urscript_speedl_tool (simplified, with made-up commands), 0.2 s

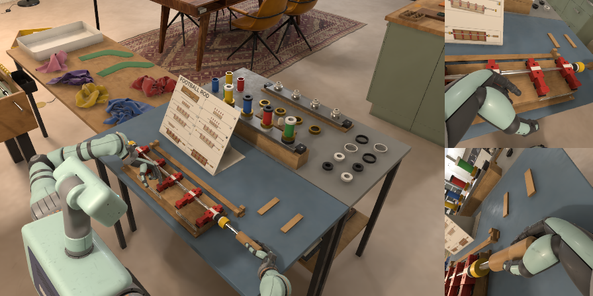R 100 1048 755, -69 2 72, 62 53 58, 23, tips 13 20 105, 19 55 106, 3 56 105. L -255 976 973, 35 57 -74, -65 -42 -63, 33, tips 12 -8 104, 13 -70 106, 5 -37 62. Base. Camera 1089, 0 64 77, 100 0 0

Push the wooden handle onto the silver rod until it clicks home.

right: speedl(in_tool([0.000, 0.001, -0.008, 0.00, 0.00, 0.00]), a=5)
right: rq_move(229)
right: set_thumb([0.000, 0.000, 0.000])
right: set_index([0.000, 0.000, 0.000])
right: set_middle([0.000, 0.000, 0.000])
left: speedl(in_tool([0.000, 0.000, 0.000, 0.00, 0.00, 0.00]), a=5)
left: rq_move(153)
left: set_thumb([0.000, 0.000, 0.000])
left: set_index([0.000, 0.000, 0.000])
left: set_middle([0.000, 0.000, 0.000])
set_base([0.000, 0.000, 0.00])
